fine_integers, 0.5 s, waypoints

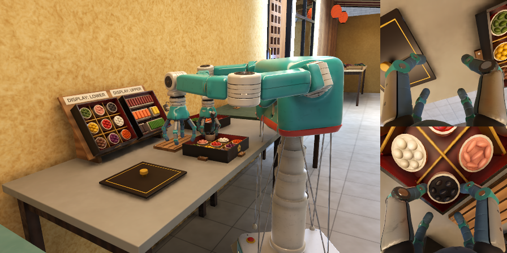R 382 -73 836, 1 -1 -100, 80 -59 1, 66, tips 0 -42 123, 41 0 123, 0 37 123, -37 0 123. L 522 206 895, 0 0 -100, -23 -97 0, 82, tips 0 48 123, 47 0 123, 0 -47 123, -47 0 123. Base. Camera 523 1215 1188, -4 -97 -24, -100 5 -4
38197,-7258,83604,27913,14084,16,6589,0,-4187,12311,4140,0,12335,0,3743,12281,-3724,0,12271,52157,20624,89458,-31163,3692,24,8152,0,4776,12349,4705,0,12328,0,-4716,12306,-4737,0,12323,0,0,0

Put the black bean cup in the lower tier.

38198,-7490,81449,27910,14089,25,5300,0,-3548,12189,3287,0,12196,0,3334,12238,-3355,0,12227,52129,20601,89478,-31163,3693,23,8181,0,4797,12348,4695,0,12327,0,-4748,12307,-4696,0,12323,-15,-1,0
